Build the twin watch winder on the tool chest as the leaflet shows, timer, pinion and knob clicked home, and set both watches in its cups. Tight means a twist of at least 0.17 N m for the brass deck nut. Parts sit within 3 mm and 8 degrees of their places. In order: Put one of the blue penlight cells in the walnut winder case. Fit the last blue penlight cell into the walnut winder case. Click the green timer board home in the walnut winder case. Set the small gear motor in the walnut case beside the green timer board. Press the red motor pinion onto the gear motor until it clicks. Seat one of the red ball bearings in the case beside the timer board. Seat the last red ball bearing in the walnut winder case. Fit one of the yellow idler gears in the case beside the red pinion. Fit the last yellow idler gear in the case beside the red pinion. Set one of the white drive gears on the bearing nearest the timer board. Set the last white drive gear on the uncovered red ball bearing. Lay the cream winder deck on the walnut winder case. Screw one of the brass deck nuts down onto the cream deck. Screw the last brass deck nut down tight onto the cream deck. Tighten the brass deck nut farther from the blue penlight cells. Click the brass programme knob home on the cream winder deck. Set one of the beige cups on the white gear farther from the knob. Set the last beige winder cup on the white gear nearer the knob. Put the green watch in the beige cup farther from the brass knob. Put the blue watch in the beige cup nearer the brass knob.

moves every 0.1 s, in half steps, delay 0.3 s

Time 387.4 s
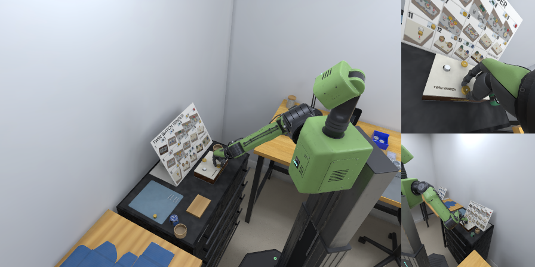C540 R529795533500600501439500579002t503534624i527558627m507544569r490542561e610721536

Rt512511497i495490496
Rt510512496i495489496
Rt509513496
Rt503499500i497501500
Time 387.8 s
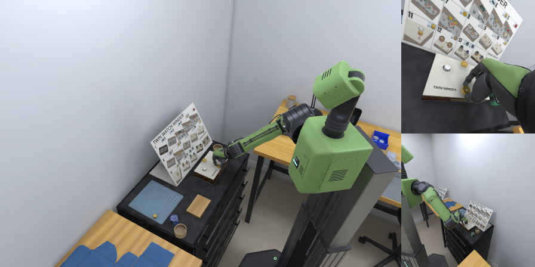C540 R529796533500600501439500579008t509530624i521561626m507544569r490542561e610721536

Rt500496500i499504500
Rt499495500i500505500
Rt496497500i504503500
Rt490501500i509500500
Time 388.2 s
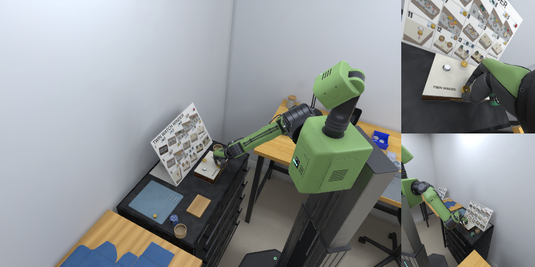C540 R529796533500600501439500579011t515528624i515564626m507544569r490542561e610721536

Rt486505500i513495500
Rt487508500i512493500
Rt495508499i506492499
Rt503510499i498490498
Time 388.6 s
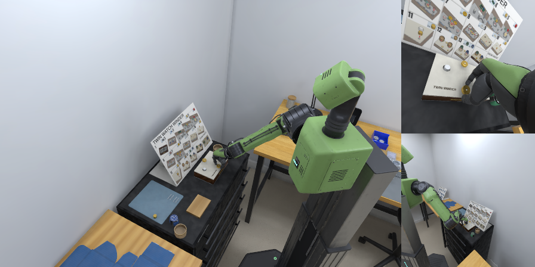C540 R529796533500600501439500579015t508525624i522566626m507544569r490542561e610721536

Rt509512499i493487497
Rt511508500
Rt511507499i495492497
hold
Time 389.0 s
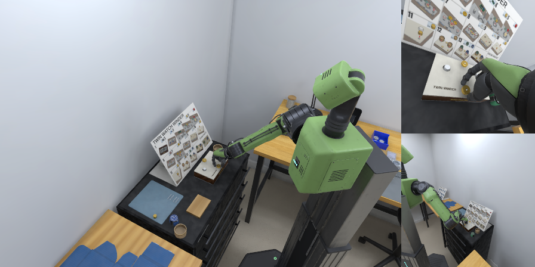C540 R529796533500600501439500579001t501535624i529557625m507544569r490542561e610721536

Rt511507498i495492496
Rt511508497i494491496
Rt512509497i494491496
Rt512510497i494490496
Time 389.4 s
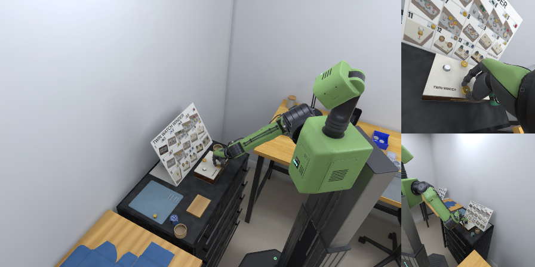C540 R529795533500600501439500579003t504533624i526558626m507544569r490542561e610721536

Ri495489496
Rt510512496
Rt504500500i497501500
Rt502498500i499503500
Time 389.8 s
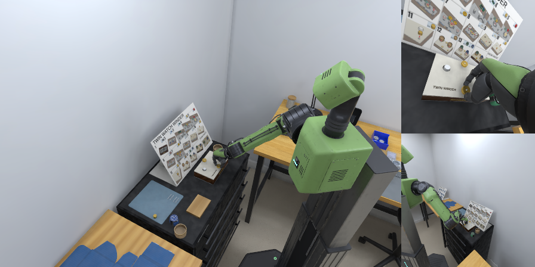C540 R529796533500600501439500579008t509530624i521561626m507544569r490542561e610721536

Rt501496500i499505500
Rt499497499i502503499
Rt493499500i507501500
Rt488503500i512497500
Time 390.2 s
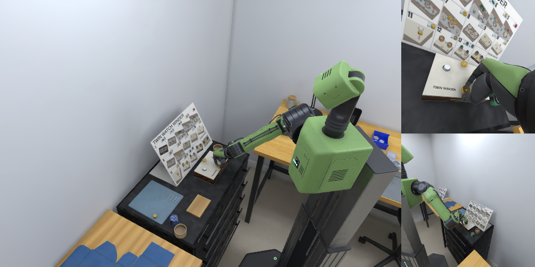C540 R529795533500600501439500579012t514527625i516565626m507544569r490542561e610721536

Rt486507500i513494500
Rt491508500i508492500
Rt499509499i500491499
Rt507511499i494488498
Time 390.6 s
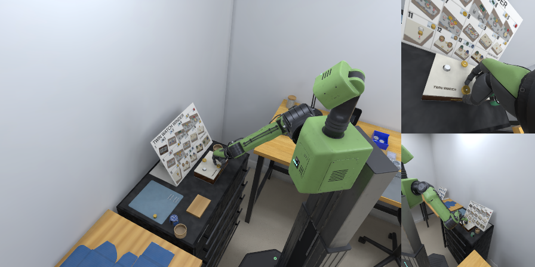C540 R529796533500600501439500579013t506526624i525565626m507544569r490542561e610721536

Rt510512498i493487496
R500500500t511507499i495491497
hold
Rt511507498i495492496
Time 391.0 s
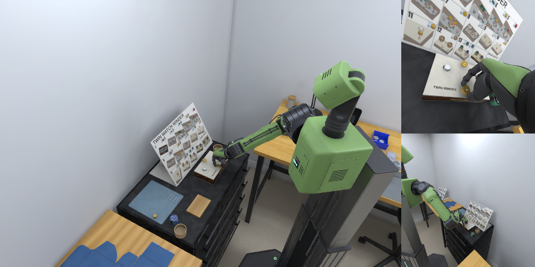C540 R529796533500600501439500579001t501535624i528557626m507544569r490542561e610721536

Rt511508498i494492496
Rt512509497i494491496
Rt512510497i494490496
Rt511511496i495489496
